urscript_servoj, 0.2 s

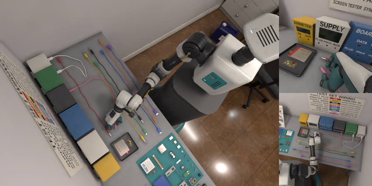R joints 7 11 105 19 -65 28, 505 -240 12, 12 40 -91, 96 -29 0, 12, tips 17 28 107, 17 66 108, 6 43 74, -10 40 66, -21 39 60. Torso joints 335. Base. Camera 638 -206 1118, -34 -5 -94, -61 77 18
servoj([0.1157, 0.1974, 1.8273, 0.3255, -1.1418, 0.4907])
rq_move(224)
set_thumb([0.017, 0.028, 0.107])
set_index([0.017, 0.066, 0.108])
set_middle([0.006, 0.043, 0.074])
set_ring([-0.010, 0.040, 0.066])
set_little([-0.021, 0.039, 0.060])
set_torso([0.335])
set_base([0.000, 0.000, 0.0000])

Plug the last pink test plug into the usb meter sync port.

servoj([0.1112, 0.1864, 1.7952, 0.3221, -1.1065, 0.4748])
set_ring([-0.010, 0.040, 0.067])
set_base([0.000, 0.000, -0.0001])
